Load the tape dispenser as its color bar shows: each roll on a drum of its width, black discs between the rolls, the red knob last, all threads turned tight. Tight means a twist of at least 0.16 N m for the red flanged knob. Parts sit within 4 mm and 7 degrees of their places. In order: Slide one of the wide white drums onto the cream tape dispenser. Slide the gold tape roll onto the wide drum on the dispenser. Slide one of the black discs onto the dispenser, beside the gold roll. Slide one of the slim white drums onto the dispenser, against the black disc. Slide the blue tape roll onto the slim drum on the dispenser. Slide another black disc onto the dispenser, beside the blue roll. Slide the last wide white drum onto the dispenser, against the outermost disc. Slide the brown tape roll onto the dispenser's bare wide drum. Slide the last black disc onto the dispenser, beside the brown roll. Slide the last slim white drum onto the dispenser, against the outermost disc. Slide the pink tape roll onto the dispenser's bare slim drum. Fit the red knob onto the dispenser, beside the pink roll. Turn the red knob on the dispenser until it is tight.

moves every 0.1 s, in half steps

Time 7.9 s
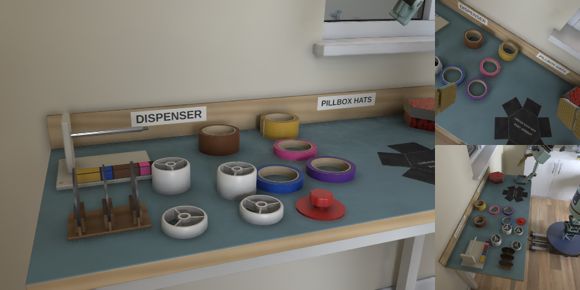C520 R590504440476581554576481562176e629326356

R500500500500500500460
R487502507503494495460
R469506520508484488460
R446512535512474481460
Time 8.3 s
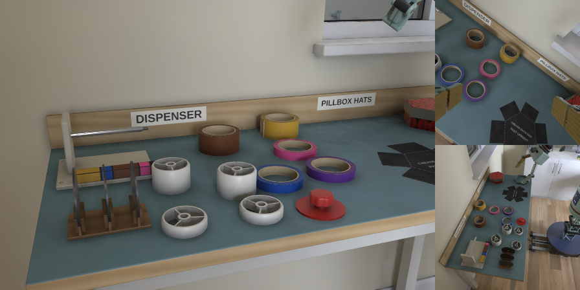C520 R586505443476580555569474568153e627327357

R428514544518464473460
R415518544521458468460
R409520542519458467460
R408524536519458467472
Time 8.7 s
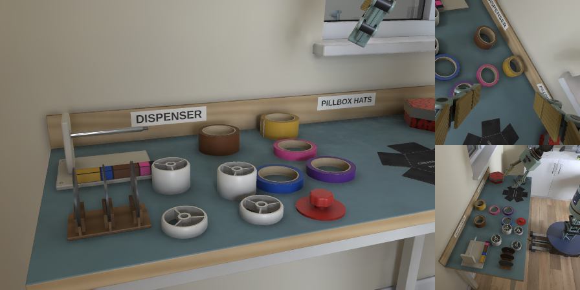C520 R567509453478579558536451580095e613333364

R407524529519456467500
R408528523520456465500
R409530516518458464500
R405532510518458464500
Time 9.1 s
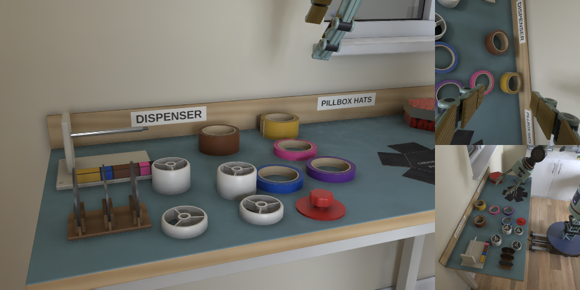C520 R547516457481577561494437578089e597342369

R404536503515458465500
R405538497514458464500
R406540491513458462500
R408542483513458462500
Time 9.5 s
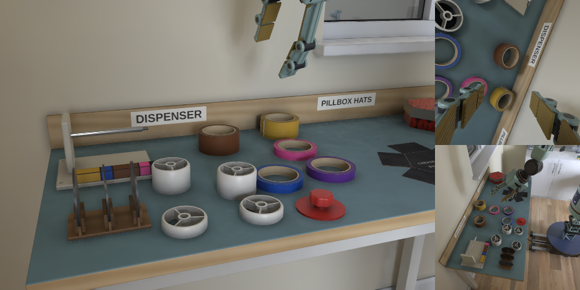C520 R526525456484577562452439563089e579352370

R407546475510458462500
R408548469510458462500
R410548461507458463500
R413550456506458462500
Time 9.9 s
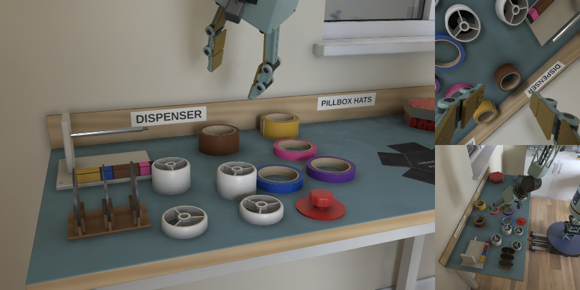C520 R506535449488577562420456540089e562363366

R417552451505458464500
R420554446504458466500
R424554441502460465500
R430552440501460467500
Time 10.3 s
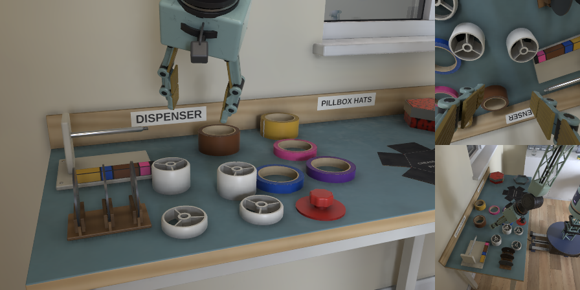C520 R489548437492579561402481512089e546375360

R437550439499462470500
R448542444499468475500
R461532458497476483500
R476522472496484489500
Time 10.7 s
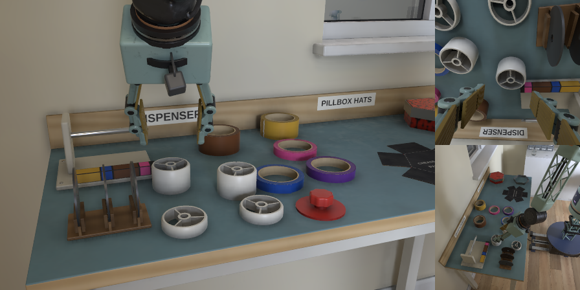C520 R478556426494581559400500491089e535384353

R490508488
R497502496
hold
hold
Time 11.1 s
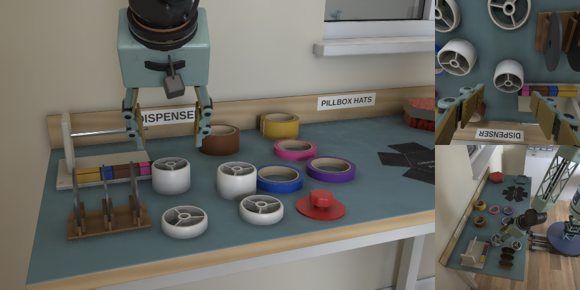C520 R478557425493581558401500489089e535385353

R499516511
R498536521
R496556529
R495562531
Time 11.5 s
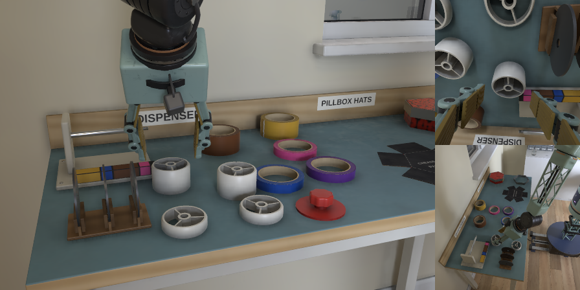C520 R477566430494582557401500489089e532391357

R496560525
R498554517
R500540509
R498530504
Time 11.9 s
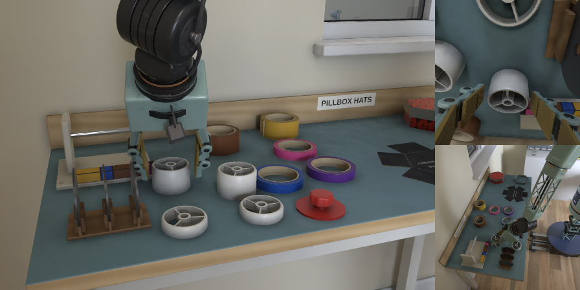C520 R477577434494582558401500489089e528401361

R498516499
R500504500
hold
R500500500500498500473
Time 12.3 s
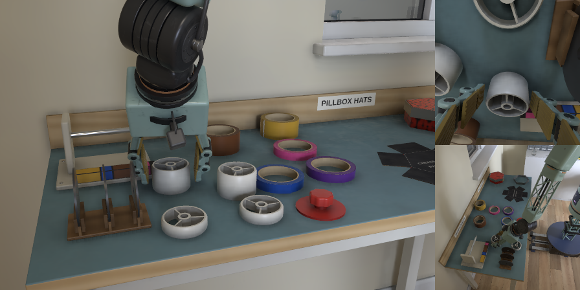C520 R477578434493581558401500489089e528402362

hold
hold
hold
hold
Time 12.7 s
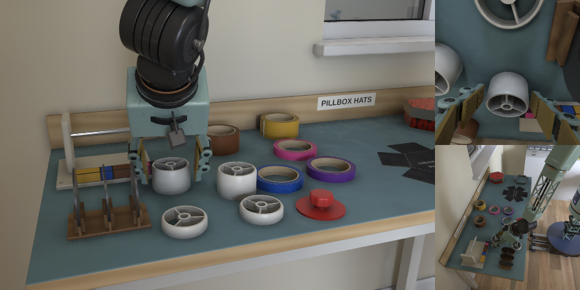C520 R477578434493581558401500488088e528402362

hold
hold
hold
hold
hold
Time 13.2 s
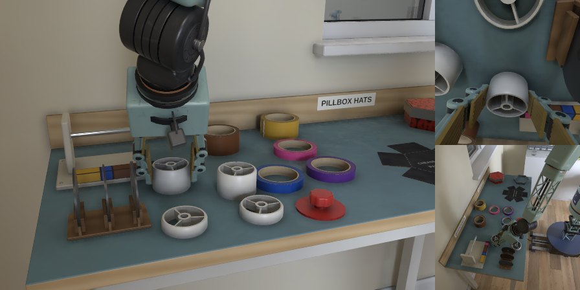C520 R477578434493581558401500488072e528402362

R502478501499502502500
R501456503496504507500
R503446508484512519500
R505454516473522531500
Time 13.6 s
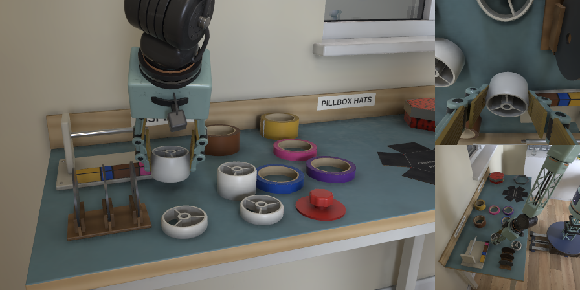C520 R477570434490583555401493493072e533395363

R507462526466526536500
R509470531465528538500
R511480537462530539500
R511486539460530538500
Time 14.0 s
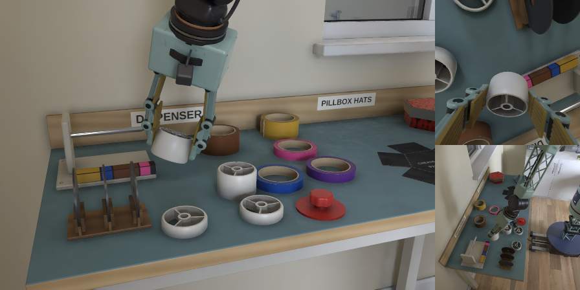C520 R478564441476589538408467520072e547386375

R513492540460530536500
R510496543459530533500
R509498545459530533500
R513500545457528532500
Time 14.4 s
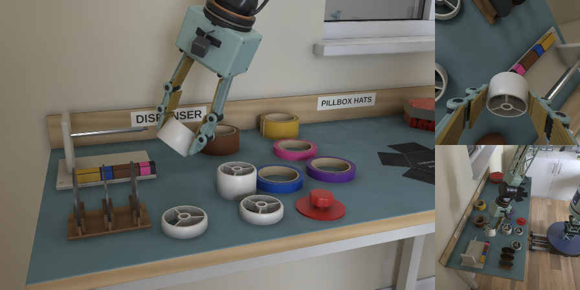C520 R481563449461590519426457551072e559386390

R509496549457528532500
R512498547455528531500
R512498547453526530500
R511498548451524531500
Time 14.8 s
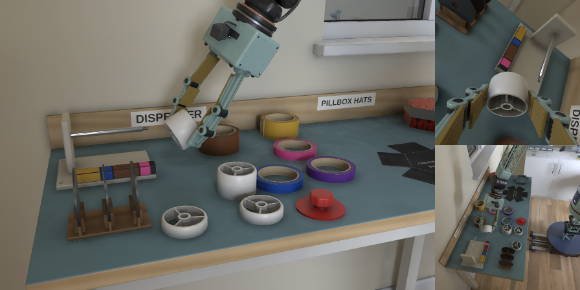C520 R484562459444583501449465579072e571393407

R511500548451524531500
R510502547452522529500
R502506548452518527500
R495512545458512526500
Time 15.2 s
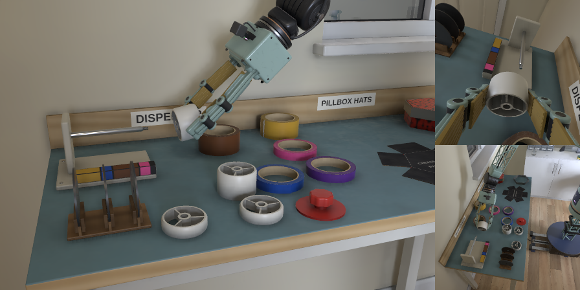C520 R486562469429568483468489594072e581409424

R486516529472506520500
R480518512485504512500
R483512503
R493504501500502504500
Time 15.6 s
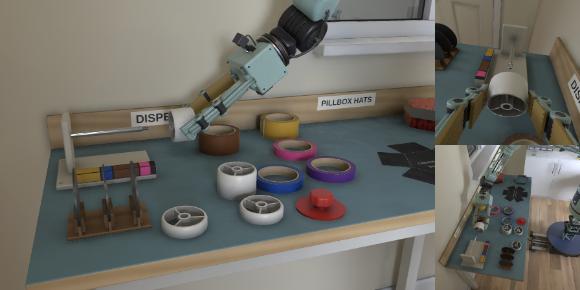C520 R482566473423559476470500596072e583422431

hold
hold
R479502492
R456502485
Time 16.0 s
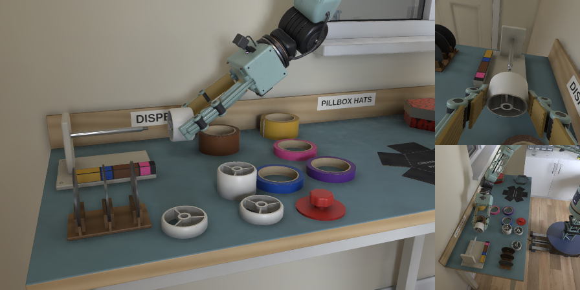C520 R481565472422557476471500596072e582423430

R444502483501500498500
R450500484
R462498487
R467498490
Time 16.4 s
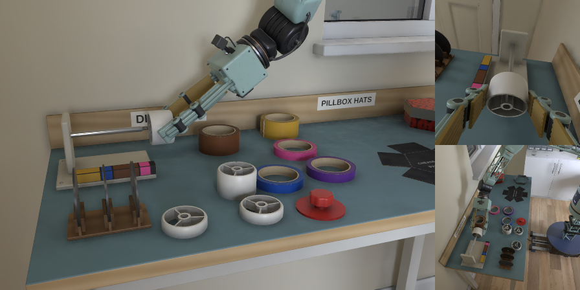C520 R470566469423559476470500595072e575424427

R471498492
R469500491
R458500485
R445500481
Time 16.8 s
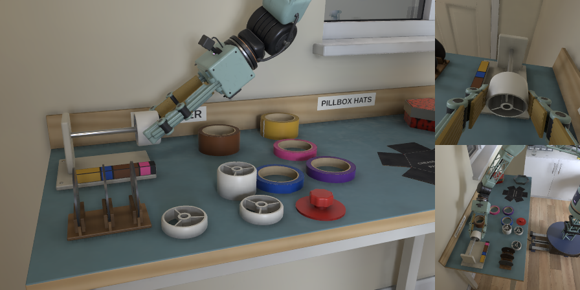C520 R462566467422558476470500596072e571426424

R434500480
R429500477
R429500477
R429500477
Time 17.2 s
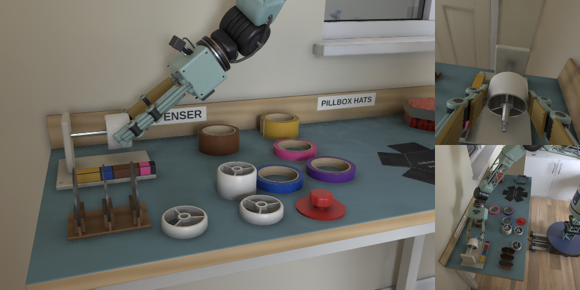C520 R447566462423559475470500595072e562430419

R432500479
R437500479
R454500485
R471500492
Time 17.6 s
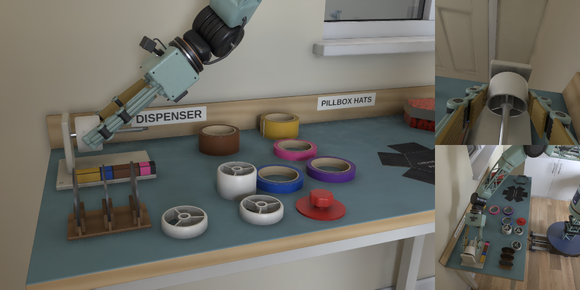C520 R434566458423559476470500595072e554434415

R487500495
hold
hold
R500498500498500499515
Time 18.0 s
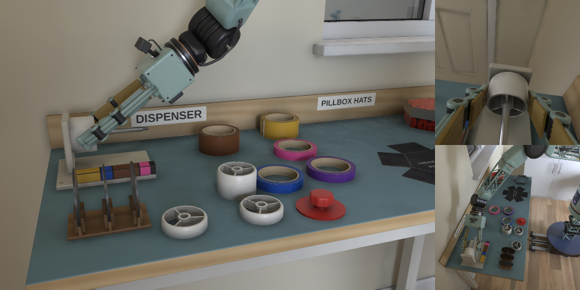C520 R432566457422558476471500596072e554434414

hold
hold
hold
R502498501
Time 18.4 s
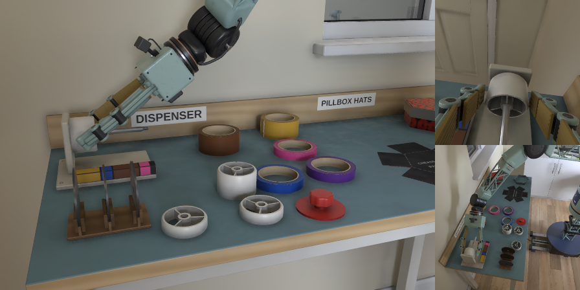C520 R432566457422558476471500596087e554434414

R511480505502500501500
R522458509504500500530
R546442516511500496500
R563442525522498491500
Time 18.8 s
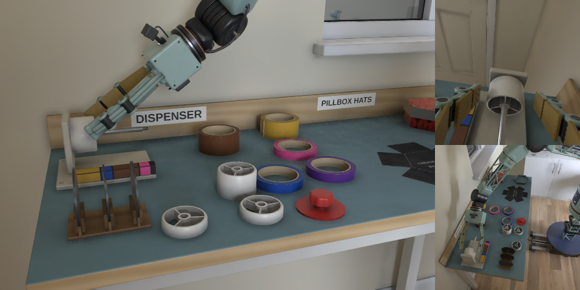C520 R437558459422559479471496596110e557424414

R583458535539492486500
R594478541548488481500
R601492544550486476500
R604498546551484474500
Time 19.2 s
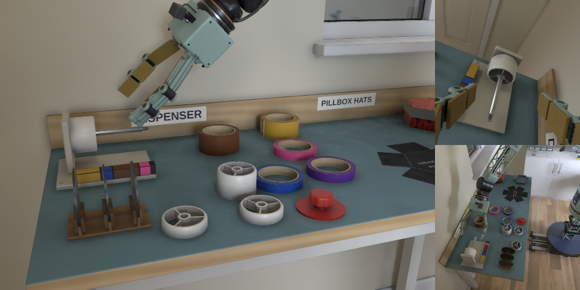C520 R457552468430571496463469588117e566404410

R603500545550482472500
R603502545548480468500
R601500544547480465500
R603500545548480464500
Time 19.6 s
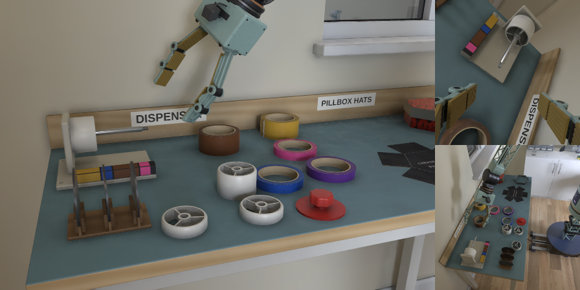C520 R479551478444581515444449565117e572391407

R604500543547478461500
R605502544545476460500
R605504544541476458500
R605506540540476457500
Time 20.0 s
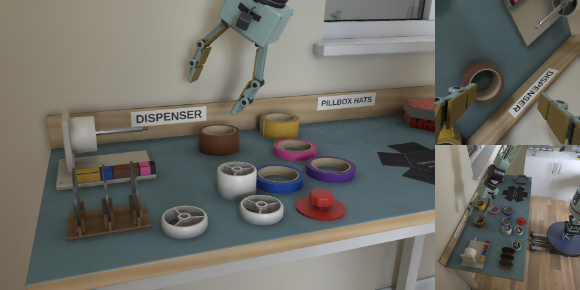C520 R501550489462586533420451535117e577383404

R593504534534478459500
R586506526530482463500
R584510525525484463500
R591508533528480458500
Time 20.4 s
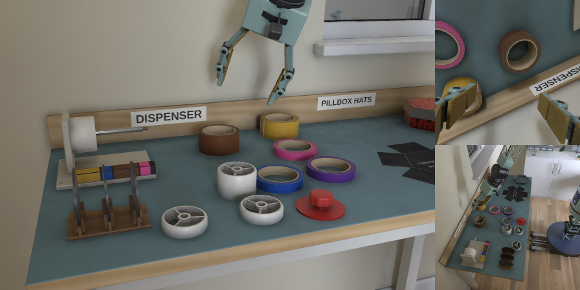C520 R520550496477585547406468512117e579381403

R598510541528478454500
R590518543523484458500
R576528541516492468500
R547534531510498480500
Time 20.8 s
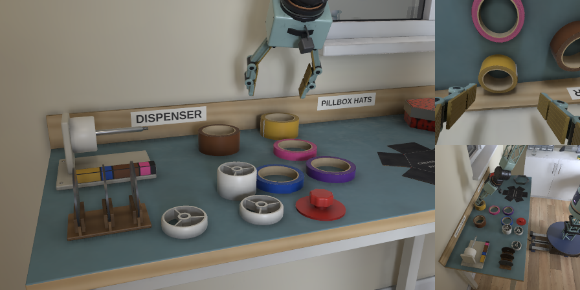C520 R539553505493581558400495495117e580384406

R521530520505502489500
R504518509
R499506502
hold
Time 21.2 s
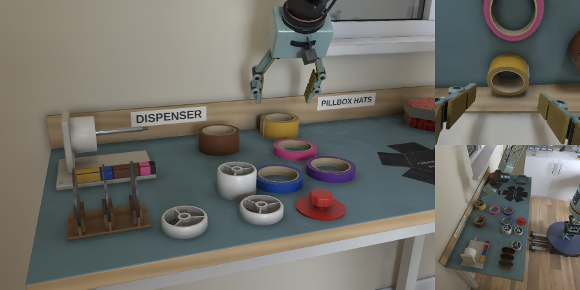C520 R542557508497580560400500495117e578388409

hold
R500518509
R501536521
R500558531
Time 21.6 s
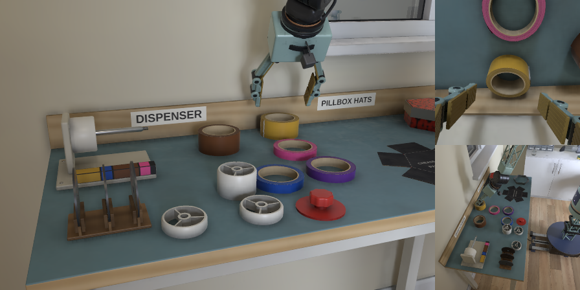C520 R542561510498580560400500496117e578391411

R500564536
R499562529
R500552518
R499540511
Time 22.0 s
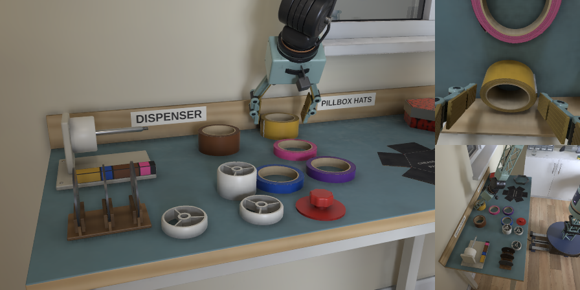C520 R542573515498580559400500496117e576404417

R500530504
R499516502500498500500
R500504500
hold
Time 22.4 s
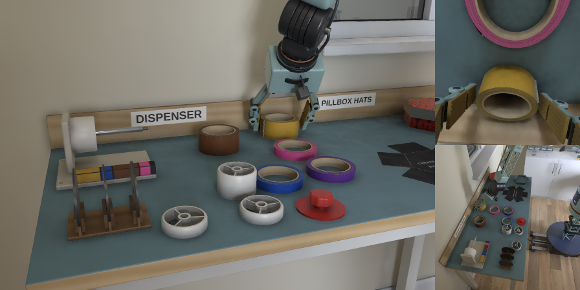C520 R542579516497580560400500495117e575407419

R500500500500500500473
hold
hold
hold
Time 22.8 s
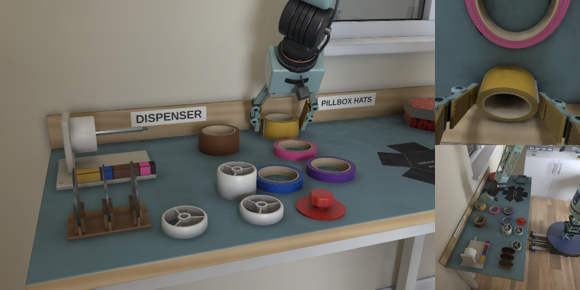C520 R542579516497580560400500495104e575407419

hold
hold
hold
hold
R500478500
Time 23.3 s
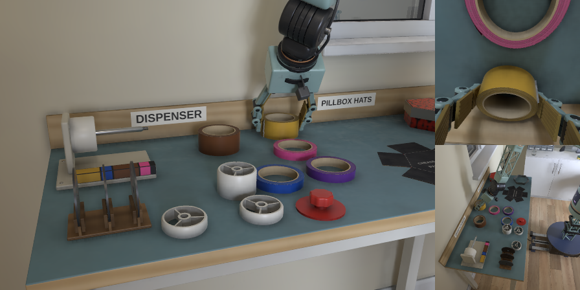C520 R542579516497580560400500495101e575407419

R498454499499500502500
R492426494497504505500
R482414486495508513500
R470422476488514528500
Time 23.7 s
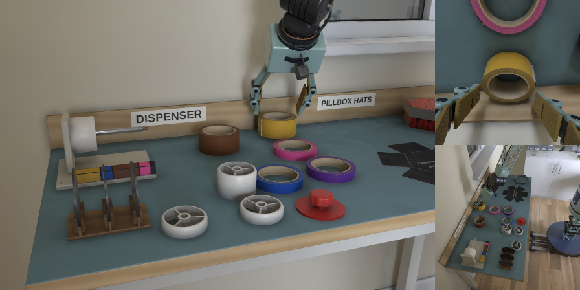C520 R539564515495580559400495498103e578395414

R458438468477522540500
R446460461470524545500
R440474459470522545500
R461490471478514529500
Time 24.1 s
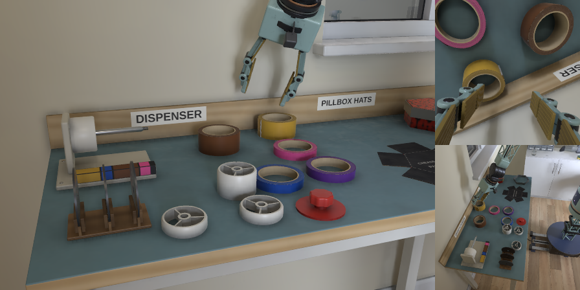C520 R528554507479585547408466519090e584385410

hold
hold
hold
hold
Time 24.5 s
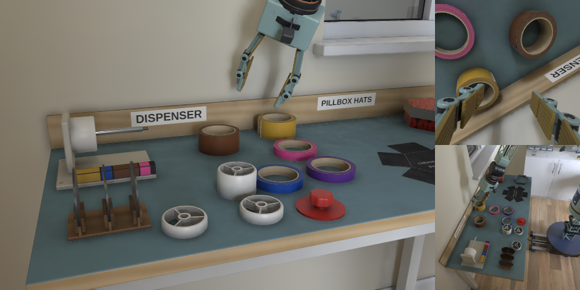C520 R527554506475586544410463522090e585385410

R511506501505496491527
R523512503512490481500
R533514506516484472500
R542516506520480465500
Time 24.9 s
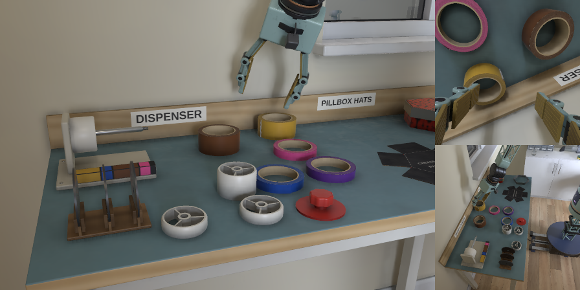C520 R531556506482585549405473513114e583386410

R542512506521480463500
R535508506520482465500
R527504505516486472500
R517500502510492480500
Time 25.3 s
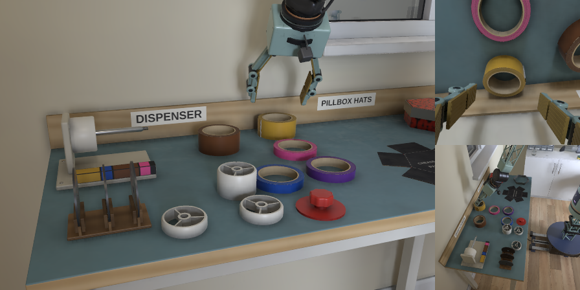C520 R539558508494581558400495496117e579388409

R508498502505498489500
hold
hold
hold
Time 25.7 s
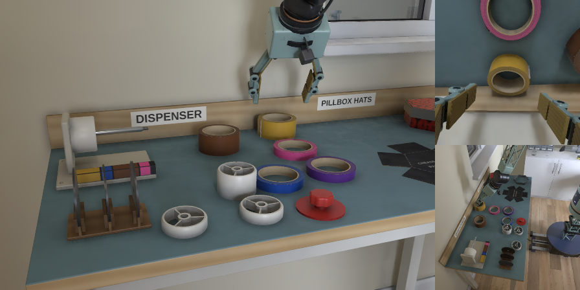C520 R540558508497580560400500495117e578388408

R500518509500500500500
R499536520
R498556530
R497562532
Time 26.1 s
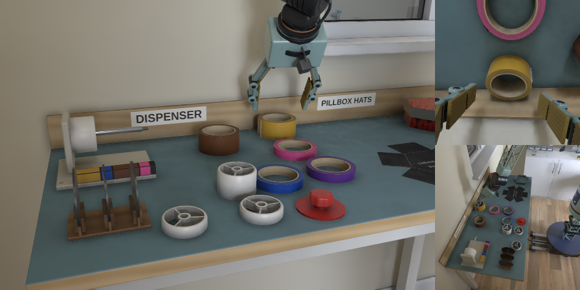C520 R540565512497580559400500495117e577395412

R498562526
R498554517
R500540509
R500530504
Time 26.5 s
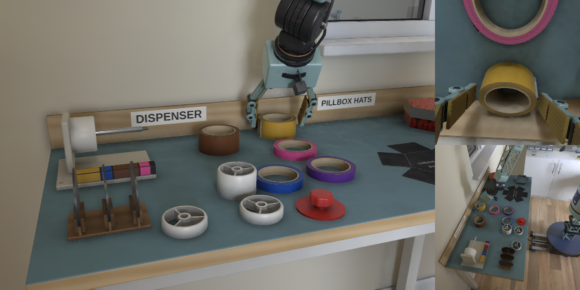C520 R540577516497580559400500495117e575406418

R499514502
R499504502
hold
R500500500500500500473
hold
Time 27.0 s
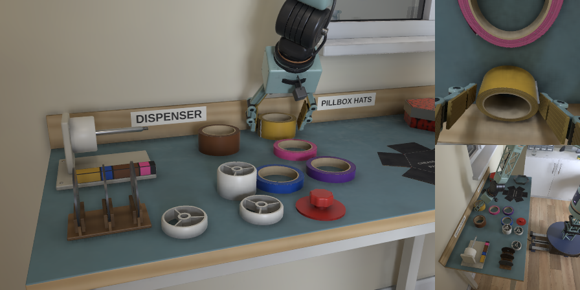C520 R540579516497580560400500495117e574408419

hold
hold
hold
hold
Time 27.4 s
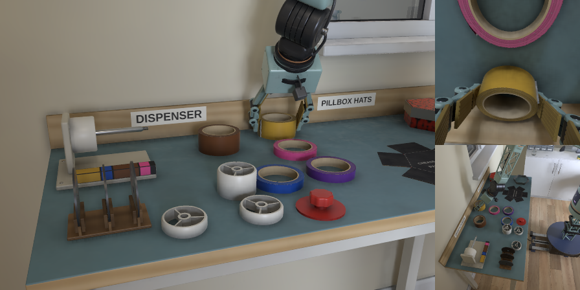C520 R540579516497580560400500495102e574407418

hold
hold
R500478500
R498454499
R493426492497502505500
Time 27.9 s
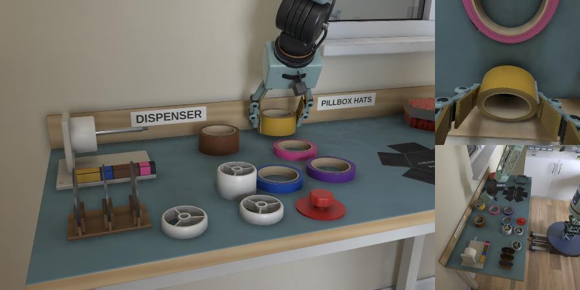C520 R539574516497580560400500495101e575404417

R484414487495508515500
R472420477487516529500
R458436468477522540500
R448458460472524546500
